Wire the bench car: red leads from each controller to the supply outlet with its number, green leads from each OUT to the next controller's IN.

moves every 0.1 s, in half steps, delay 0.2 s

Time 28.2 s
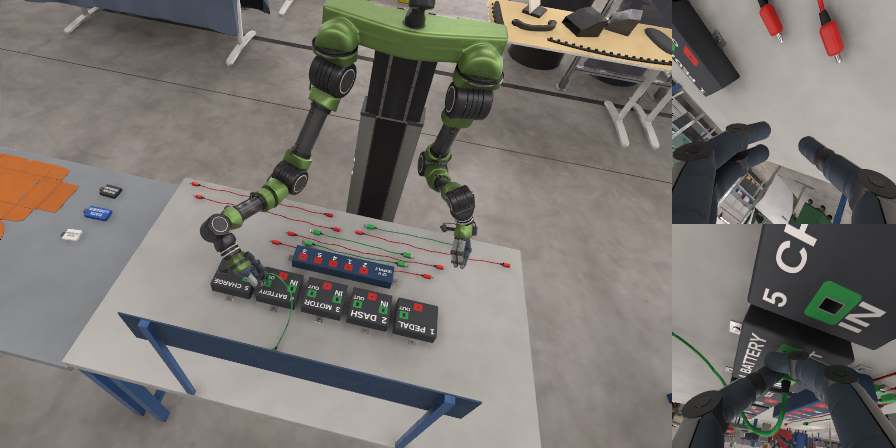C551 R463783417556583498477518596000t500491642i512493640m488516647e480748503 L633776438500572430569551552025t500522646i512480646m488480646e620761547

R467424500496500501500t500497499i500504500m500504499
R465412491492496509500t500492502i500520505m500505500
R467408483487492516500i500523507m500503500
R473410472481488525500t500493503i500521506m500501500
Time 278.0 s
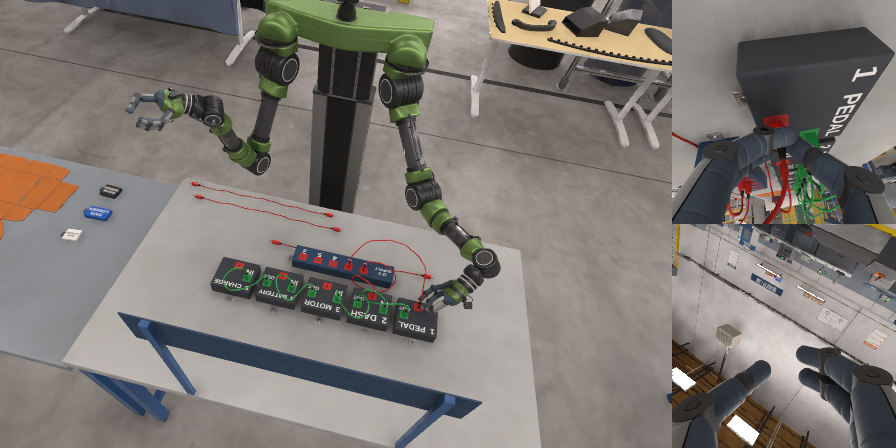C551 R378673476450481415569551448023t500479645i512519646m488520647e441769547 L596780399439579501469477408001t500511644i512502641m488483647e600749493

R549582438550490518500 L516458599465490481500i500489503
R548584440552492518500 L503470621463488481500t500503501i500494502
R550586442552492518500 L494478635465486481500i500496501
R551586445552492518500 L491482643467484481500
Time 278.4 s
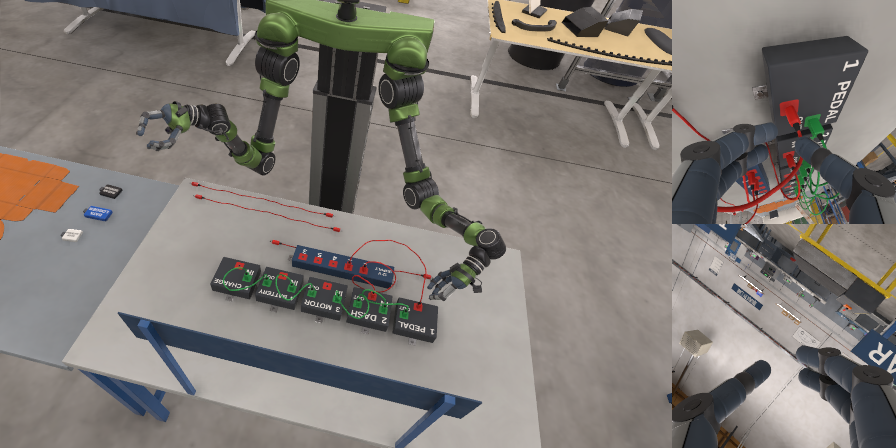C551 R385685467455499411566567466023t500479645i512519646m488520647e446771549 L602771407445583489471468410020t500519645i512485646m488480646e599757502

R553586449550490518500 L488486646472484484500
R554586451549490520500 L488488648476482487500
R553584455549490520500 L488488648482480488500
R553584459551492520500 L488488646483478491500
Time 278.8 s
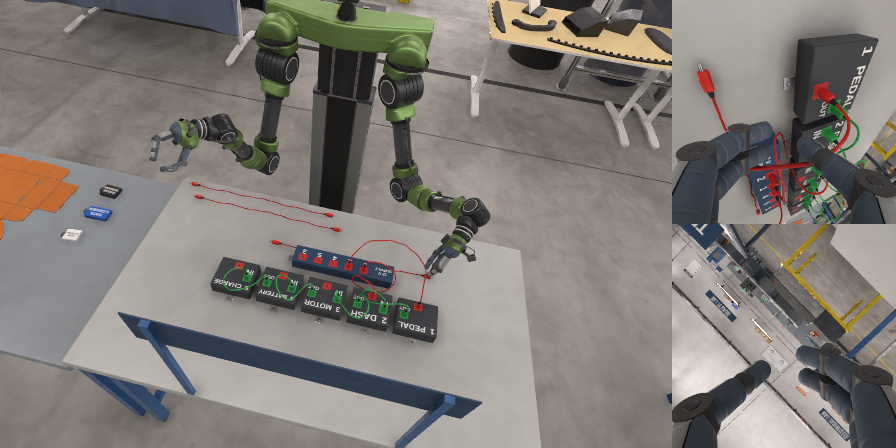C551 R393699458458519411560579488023t500479645i512519646m488520647e450772550 L601768427455584469474455415023t500520646i512481646m488480647e590770523

R552582463551492520500 L488490644487476491500
R553582467549492522500 L489492640491476494500
R552580471549490522500 L491492619494478497500
R552578475549490522500 L493494590498482498500
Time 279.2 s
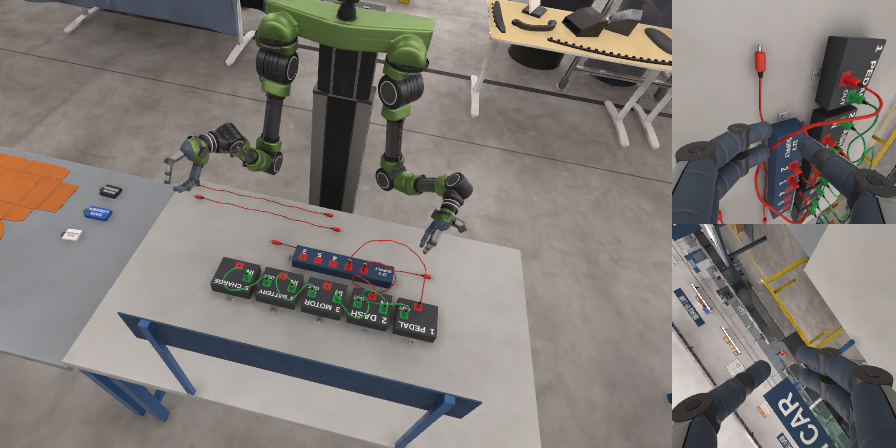C551 R401712451458537417551585512023t500479645i512519646m488520647e453773551 L600766449464583456480448417023t500521646i512481646m488480647e579777545

R551576479549490522500 L495496556
R550576481549490522500 L498500530500494500500
R550574485549490522500 L500500512
R549572489549490522500
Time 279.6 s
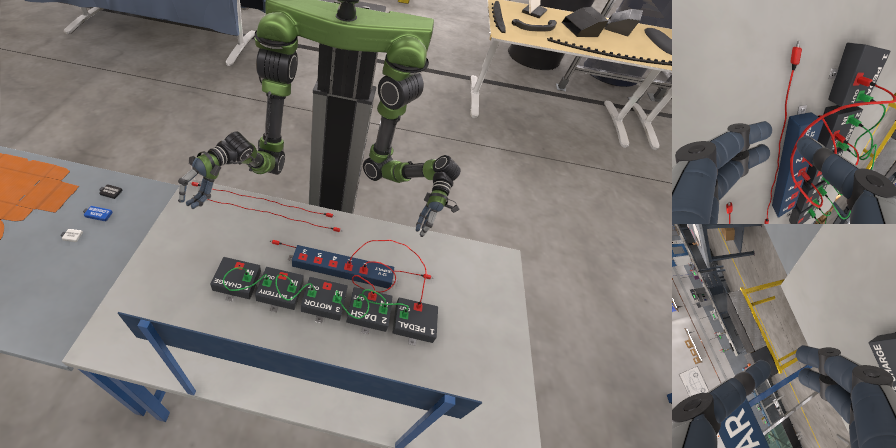C551 R408723447457551425542585533023t500479645i512519646m488520647e456773551 L599765463471582451488446417023t500521646i512481646m488480647e567777558

R548570493549490522500
R545568497549490522500
R545568499551490520500
R542566502551490520500
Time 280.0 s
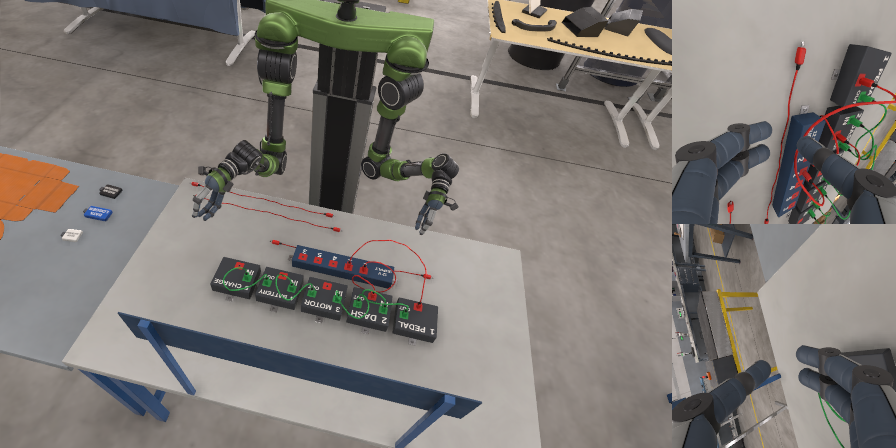C551 R416737445453564440528576559023t500479645i512519646m488520647e459773551 L599765465471582450489446417023t500521646i512481646m488480647e566777559

R540564504549490520500
R540562506549490520500
R539562510549490520500
R537562511549490520500
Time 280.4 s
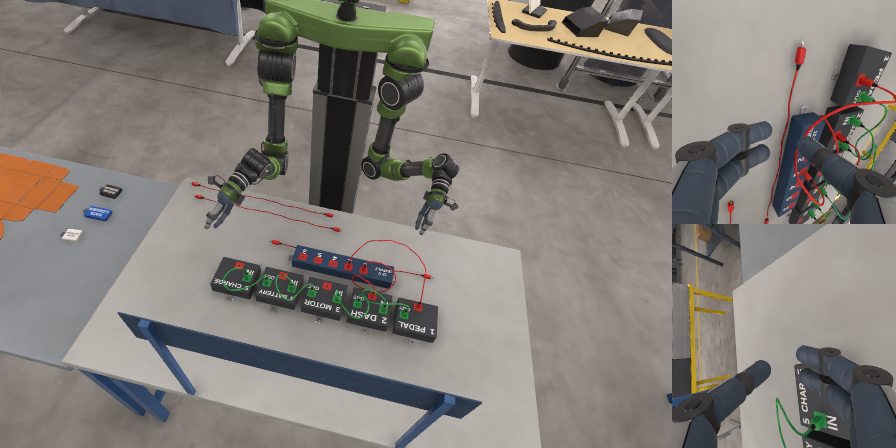C551 R423747445448573455517560578023t500479645i512519646m488520647e461773549 L599765465471582450489446417023t500521646i512481646m488480647e566777559

R534560513550490518500
R534560515552490518500
R531558516552492518500
R531556518552492518500
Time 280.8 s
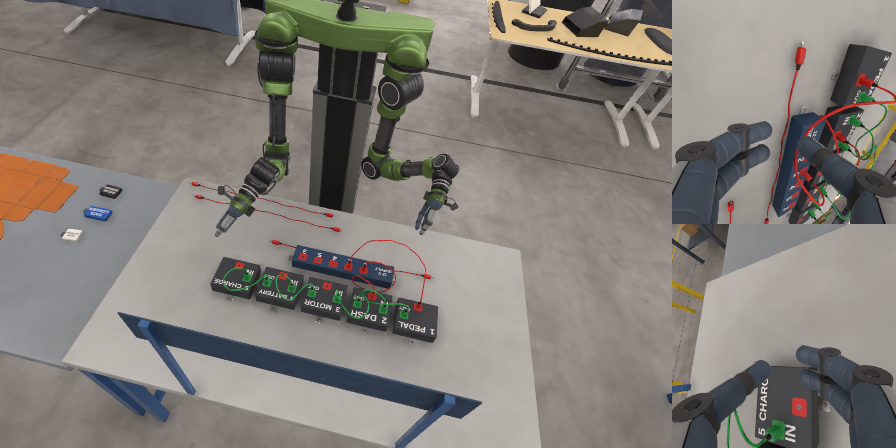C551 R428757446442576472507539592023t500479645i512519646m488520647e463772548 L599765465471582450489446417023t500521646i512481646m488480647e566777559

R529554520550492518500
R529554520550492516500
R526552521550492516500
R526550521550492516500
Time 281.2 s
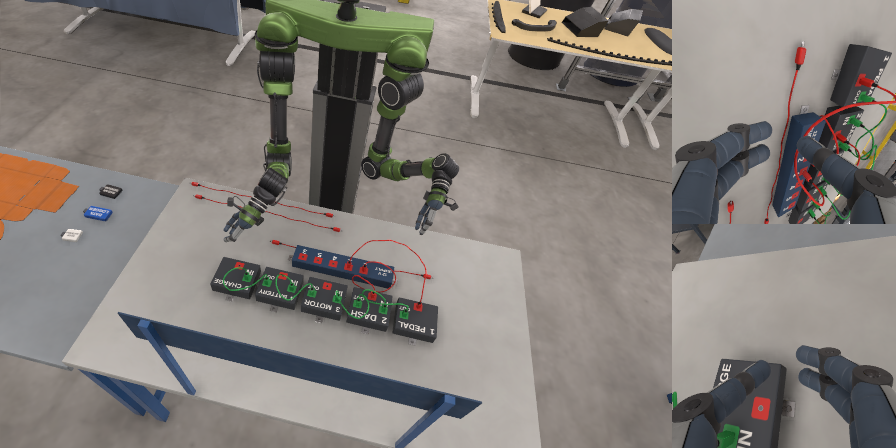C551 R433766449435576490501513599023t500479645i512519646m488520647e465772545 L599765465471582450489446417023t500521646i512481646m488480647e566777559

R521540520542494512500
R515530517533496510500
R508518512
hold
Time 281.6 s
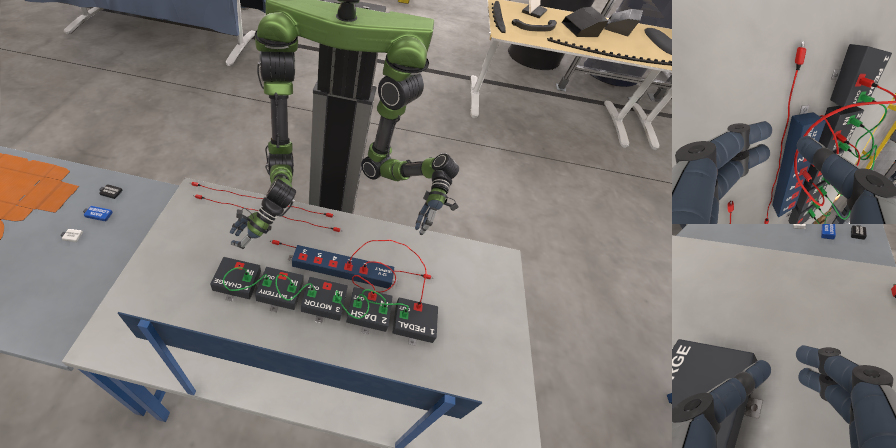C551 R437774452429570506497487599023t500479645i512519646m488520647e467771543 L599765465471582450489446417023t500521646i512481646m488480647e566777559

R501502504504500501500
hold
hold
hold
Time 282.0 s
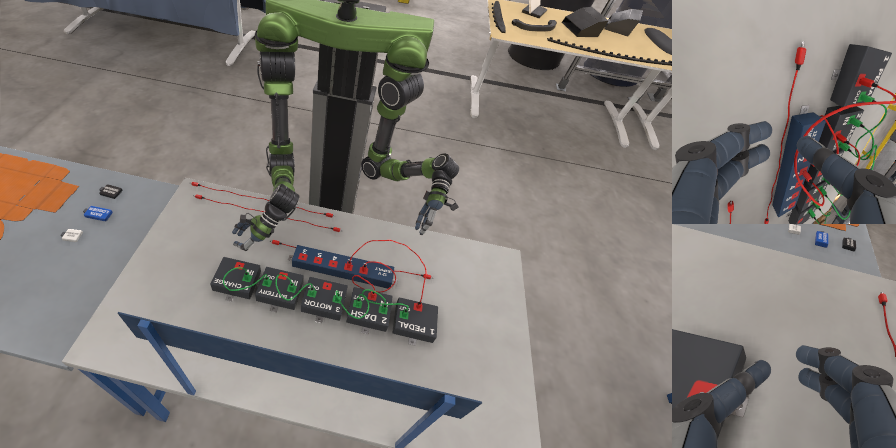C551 R438776454427567512496479598023t500479645i512519646m488520647e468770542 L599765465471582450489446417023t500521646i512481646m488480647e566777559

hold
hold
R498500502 L499500504
L501500504
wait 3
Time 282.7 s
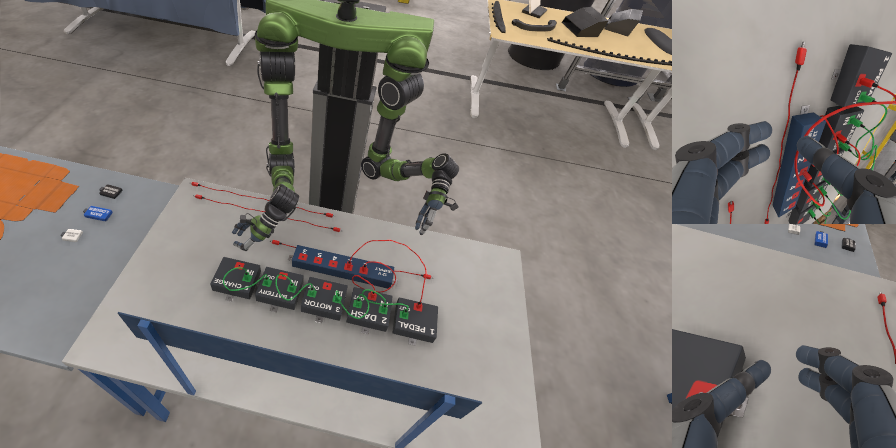C551 R438776453427567512496479598023t500479645i512519646m488520647e468770542 L599766465471582450489446417023t500521646i512481646m488480647e566777559

B500501500
B495508500
B488520500
B479534501
B473544501
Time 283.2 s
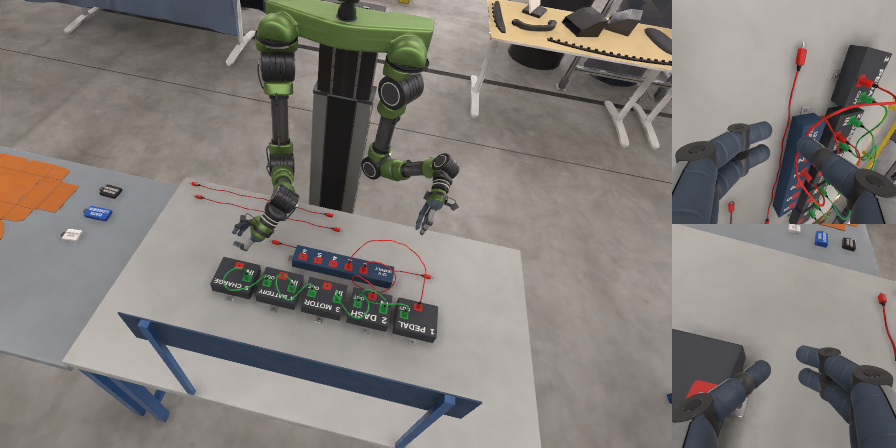C551 R438776453427567512496479598023t500479645i512519646m488520647e469770542 L599766466471582450489446417023t500521646i512481646m488480647e567777559

B470549501
B471548501
B475541501
B482529501
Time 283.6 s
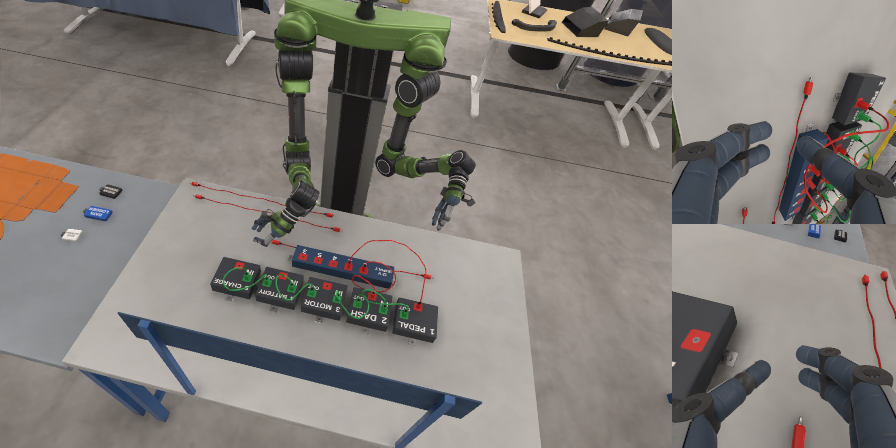C551 R458776460427567512496479598023t500479645i512519646m488520647e487770549 L619766473471582450490446417023t500521646i512481646m488480647e585777565

B491514500
hold
hold
hold
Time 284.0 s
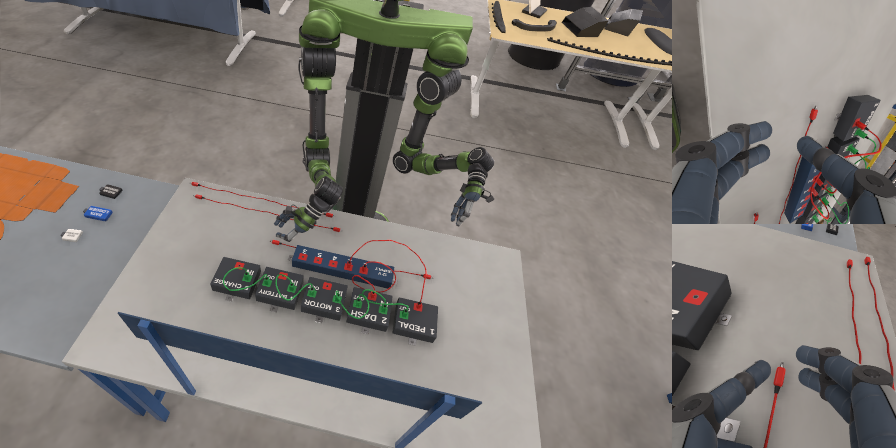C551 R473776465427567511496479598023t500479645i512519646m488520647e502770554 L634766478471582450490446417023t500521646i512481646m488480647e600777571

hold
hold
hold
hold
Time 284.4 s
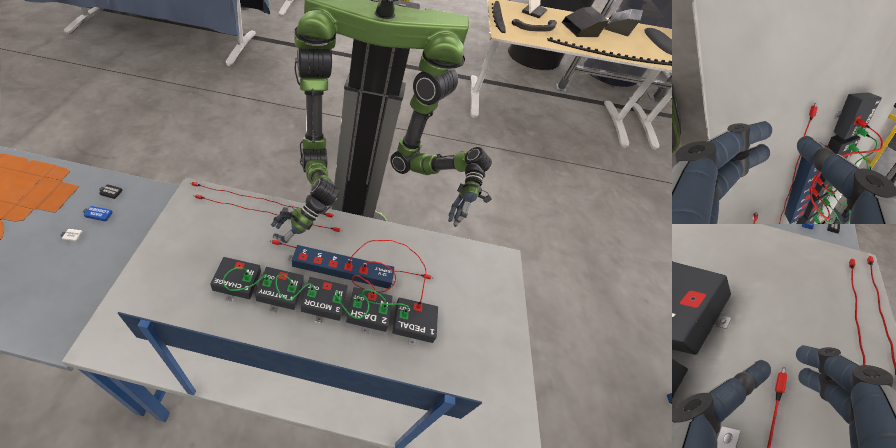C551 R471777464427568512496478598023t500479645i512519646m488520647e501770553 L632766477472582450489446417023t500521646i512481646m488480647e599777570

hold
hold
L498498502
hold
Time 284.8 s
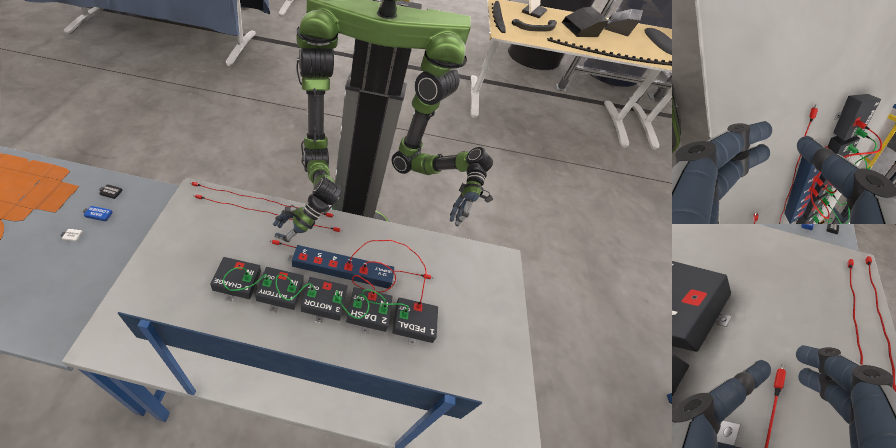C551 R472776465427567512496479598023t500479645i512519646m488520647e502770553 L633766477471582450490446417023t500521646i512481646m488480647e600777571

hold
R499500504502500500500
R497504504506500501500
R495514505510500502500
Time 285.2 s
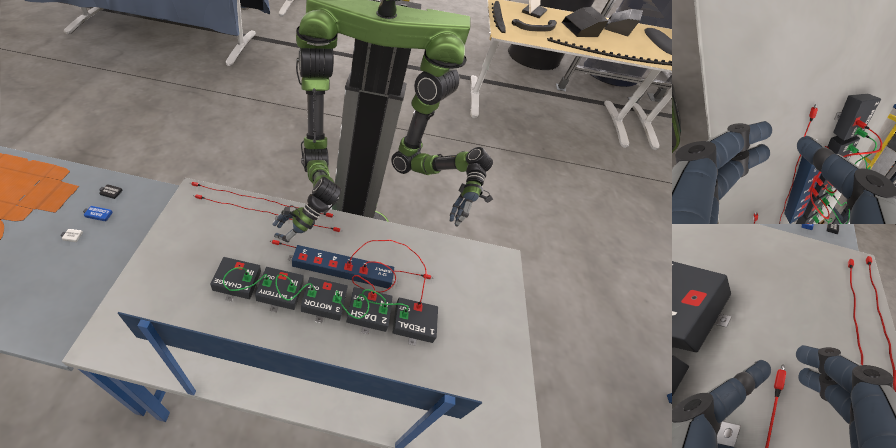C551 R472776465427567512496479598023t500479645i512519646m488520647e502770553 L633766477471582450490446417023t500521646i512481646m488480647e600777571

R495524505512500502500
R497530504510500502500
R497530504
R499522504
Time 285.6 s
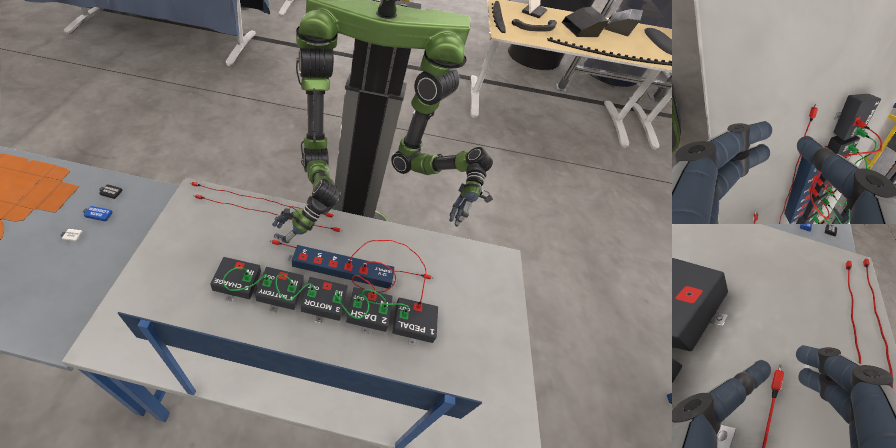C551 R471778465426566514496475597023t500479645i512519646m488520647e502770553 L633766477471582450490446417023t500521646i512481646m488480647e600777571

hold
hold
R500502502
hold
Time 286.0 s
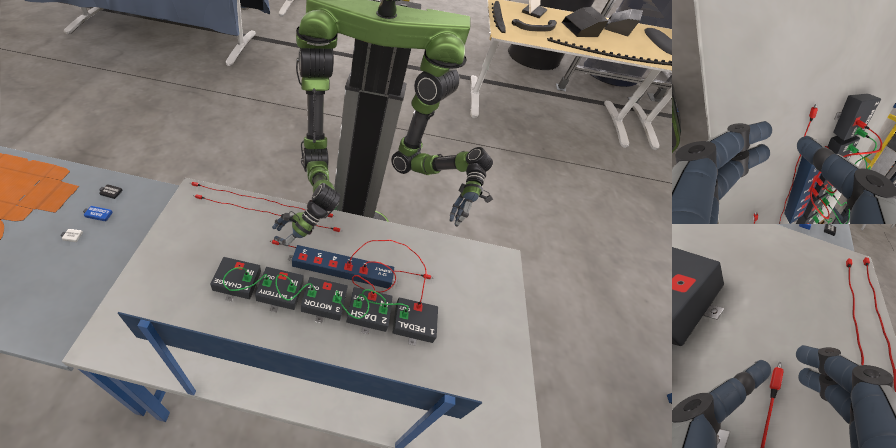C551 R471782465426565516496472596023t500479645i512519646m488520647e502770554 L633766477471582450490446417023t500521646i512481646m488480647e600777571

hold
R498518502
R497536504500500498500
R497554504
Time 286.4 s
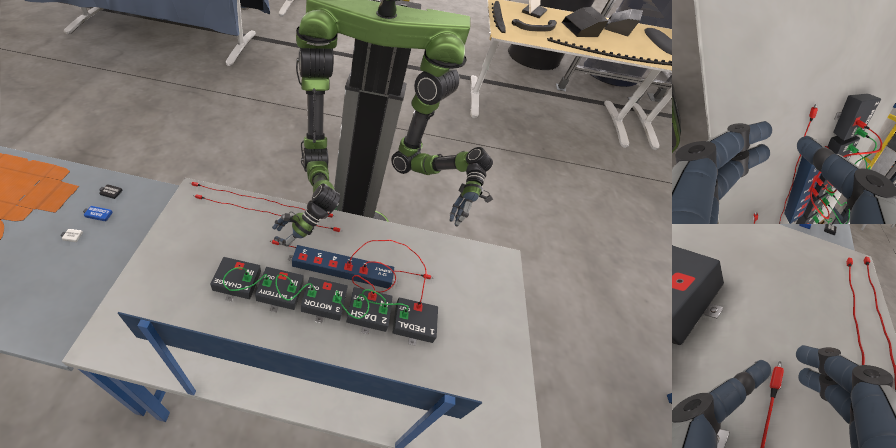C551 R471782465426565516496472596023t500479645i512519646m488520647e502770554 L633766477471582450490446417023t500521646i512481646m488480647e600777571

R497560504
R497556504
R498548502t500504500i500496500m500496500
R500534502m500495500
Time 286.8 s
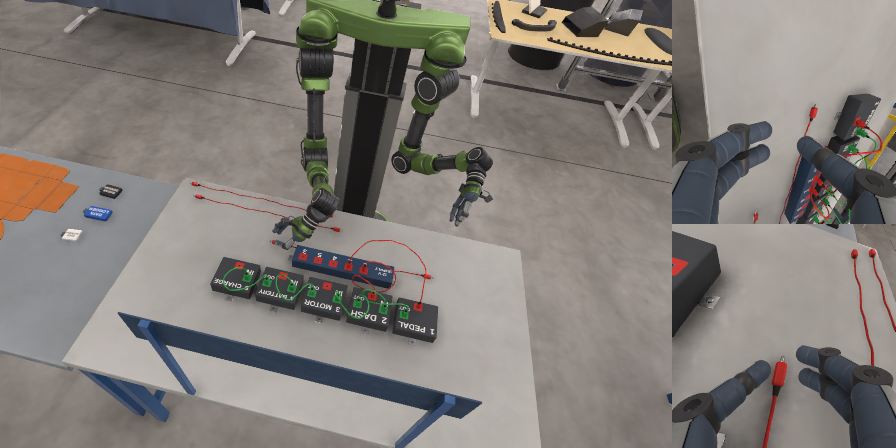C551 R471789465427566517496472596023t500479645i512519646m488520647e501771555 L633766477471582450490446417023t500521646i512481646m488480647e600777571

R500522502t500504500i500496500m500495500
Rt500504500i500496500m500495500
Rt500504500i500496500m500495500
Rt500504500i500496500m500495500
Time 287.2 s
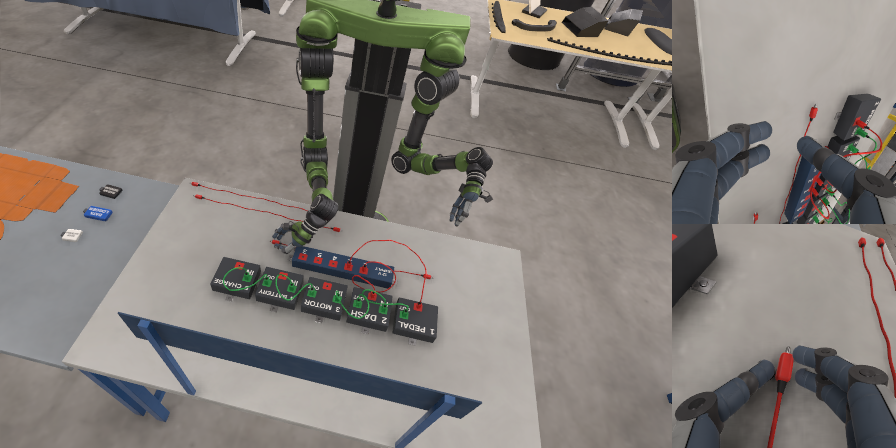C551 R471795465427566516496472596017t500483645i512516646m488517647e501772557 L633766477471582450490446417023t500521646i512481646m488480647e600777571

Rt500505500i500495500m500495500
Rt500499500m500500499
Rt500499500i500495500m500500499
Ri500495500
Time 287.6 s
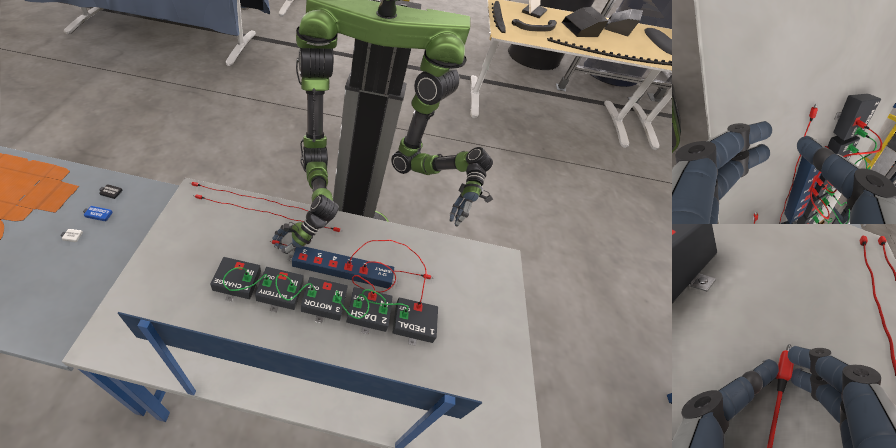C551 R471796465427566516496472596009t500486646i512512646m488513647e501772557 L633766477471582450490446417023t500521646i512481646m488480647e600777571

Ri500495500
Rt500505498i500498499m500496499
Rt500512495i500494496m500491496
Rt500513494i500494496m500490496
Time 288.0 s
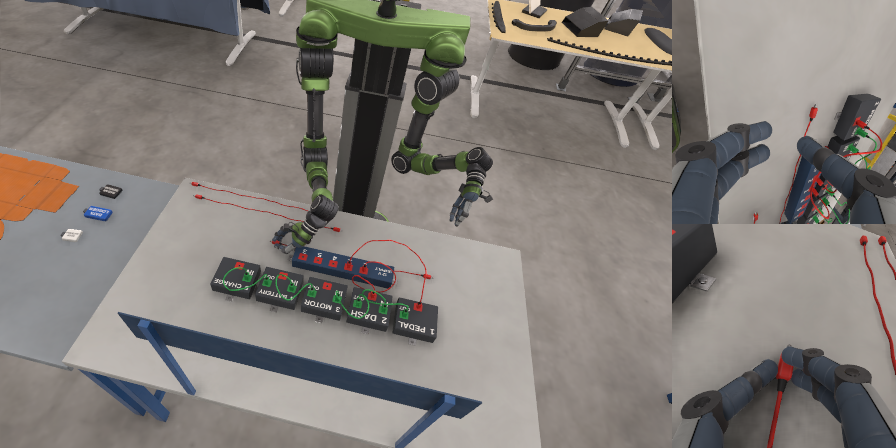C551 R471796465427566516496472596007t500486646i512506647m488513647e501772557 L633766477471582450490446417023t500521646i512481646m488480647e600777571

Rt500512495i500494497m500488495
R500500502t500513494i500494497m500485493
R500498502t500517491i500491496m500480491
R500486502t500521489i500488494m500476489
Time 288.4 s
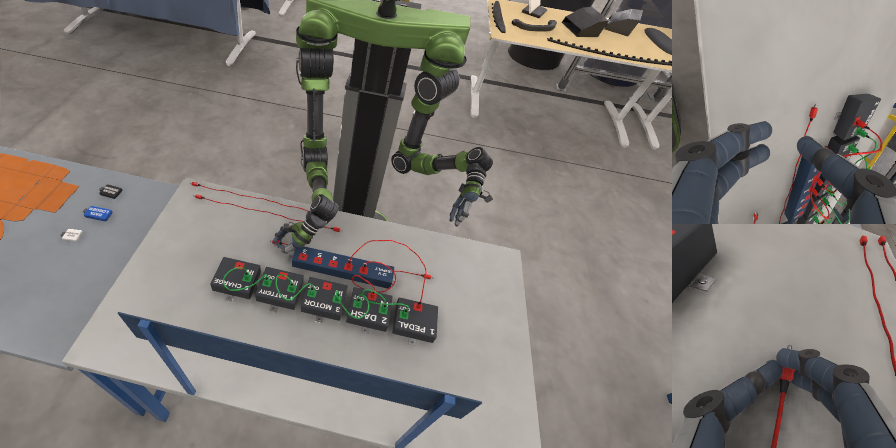C551 R471796465427566516496472596001t500490644i512502644m488513647e501772557 L633766477471582450490446417023t500521646i512481646m488480647e600777571

R499470506t500521488i500488493m500475488
R495442524496500499500t500522488i500488493m500473487
R491420547490500498500t500522487m500472486
R484416584482500499500i500488493m500471485
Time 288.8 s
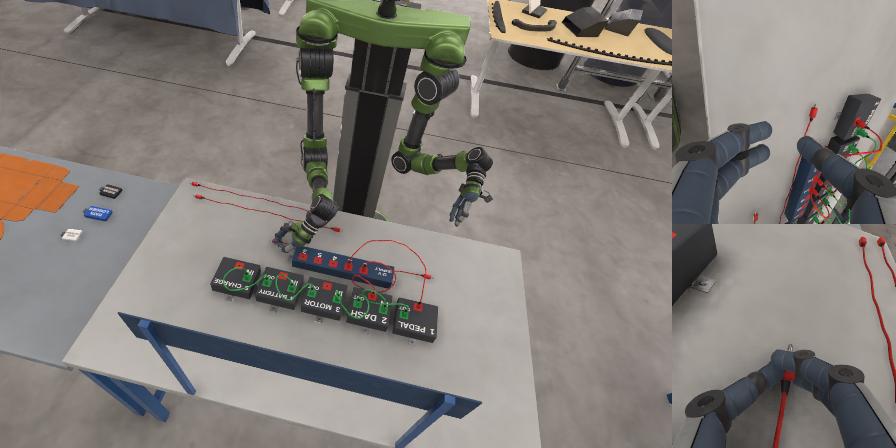C551 R471794466427566516496472596000t500492643i512498642m488514647e501772557 L633766477471582450490446417023t500521646i512481646m488480647e600777571

R480424612476502497500t500523487
R478440626473508495500t500526484i500486491m500468482
R476452622471516492500t500529481i500483489m500465480
R475462607467524490500t500528481
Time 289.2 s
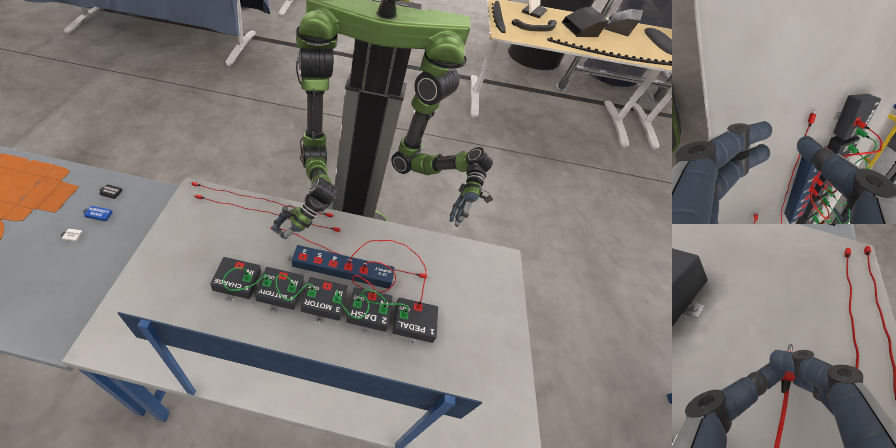C551 R469783475427568511495479598000t500492643i512497642m488514647e500774565 L633766477471582450490446417023t500521646i512481646m488480647e600777571

R476468593466530487500
R474472583466534485500t500528482
R471472578466536485500
R468474573466538485500
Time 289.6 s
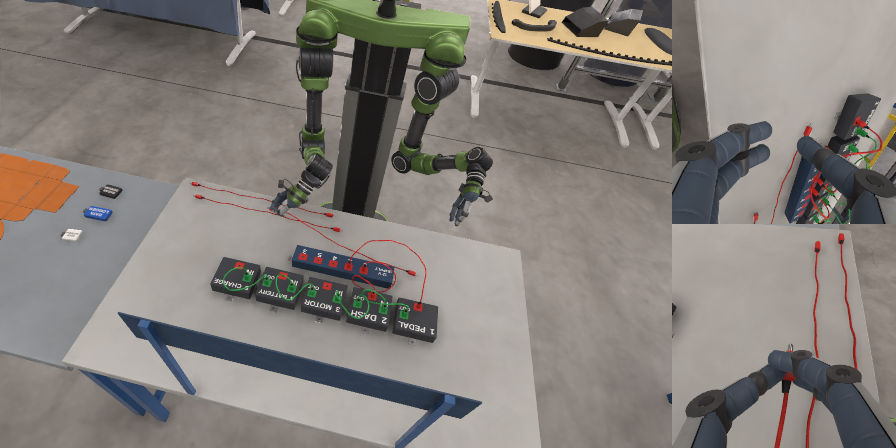C551 R466776492432573506504496600000t500493642i512495641m488514647e498777581 L633766477471582450490446417023t500521646i512481646m488480647e600777571

R464474568466538485500
R459472563466540485500t500527483m500464479
R456472559466540487500
R453472554468542488500
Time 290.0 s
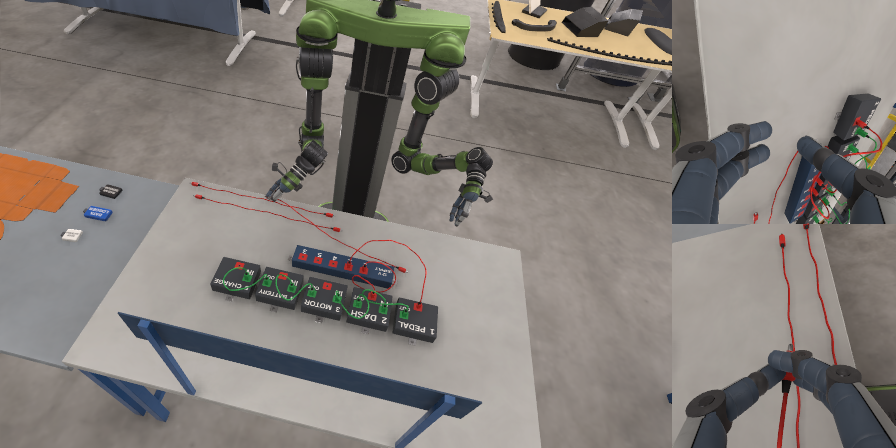C551 R461773503439579505524513596000t500493642i512495641m488514647e497777590 L633766477471582450490446417023t500521646i512481646m488480647e600777570

R450474549467542490500
R447474543469542490500
R446476538469542492500
R445474532469542492500
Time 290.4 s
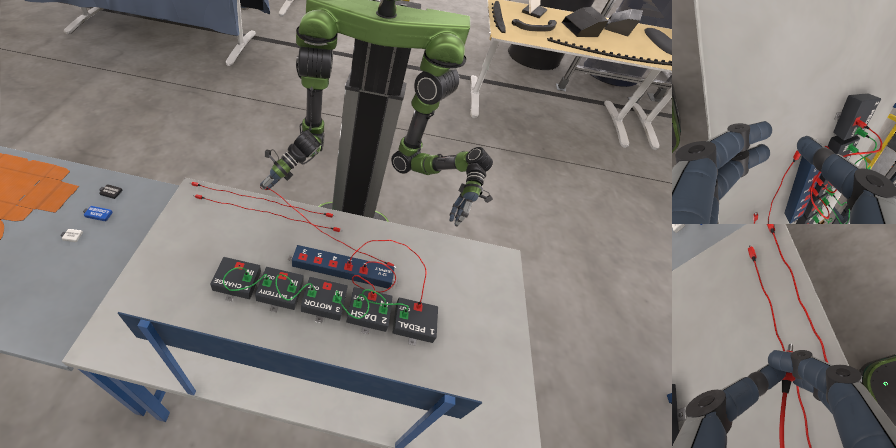C551 R454769511446584502545526585000t500493642i512495641m488514647e497777594 L633766477471582450490446417023t500521646i512481646m488480647e600777570

R444474526469542494500m500464478
R445470512467542494500
R452470495463540493500
R483474462459532490500
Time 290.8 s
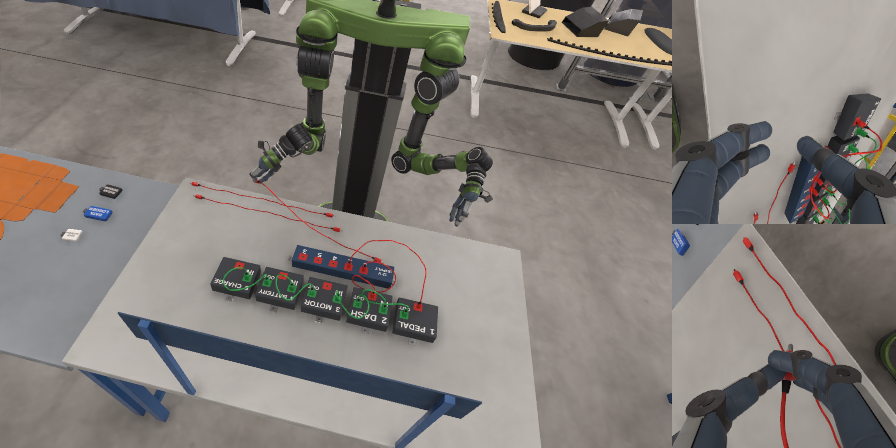C551 R446765516451587500563536568000t500493642i512495641m488514647e498777594 L633766477471582450490446417023t500521646i512481646m488480647e600777570

R517482432456522487500
R552490408454516483500t500526484m500463477
R575498398453512481500
R588504393454512477500
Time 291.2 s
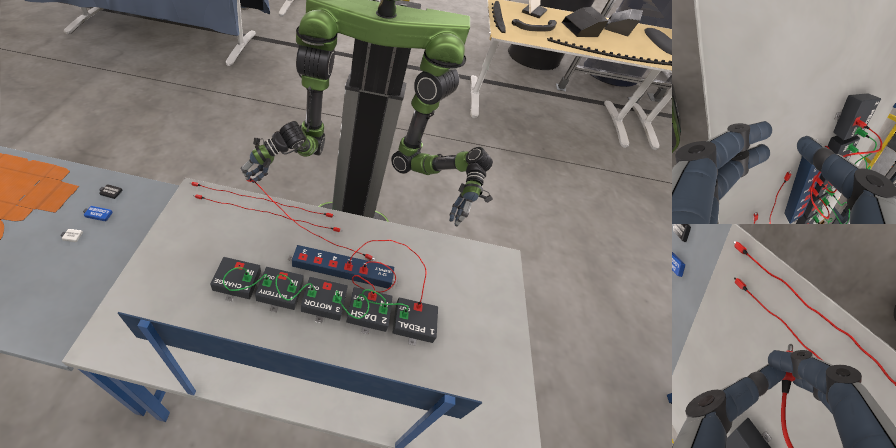C551 R441762514454588493575544549000t500493642i512495641m488514647e497777588 L633766477471582450490446417023t500521646i512481646m488480647e600777571

R596508392454512475500
R600510391456514473500
R600510391458516474500
R602512391461520472500
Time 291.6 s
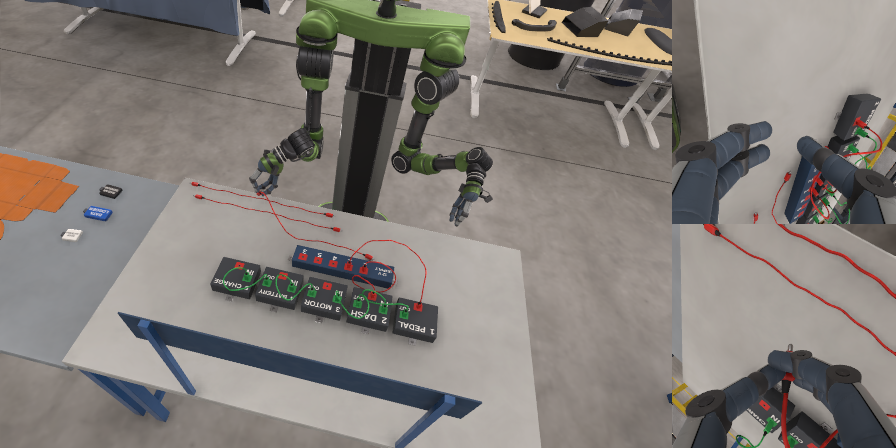C551 R454762495463588472584545530000t500493642i512495641m488514647e496777581 L633766477471582450490446417023t500521646i512481646m488480647e600777571

R602512391461522472500
R604514392463524472500
R604516392465526473500
R604520392466528475500
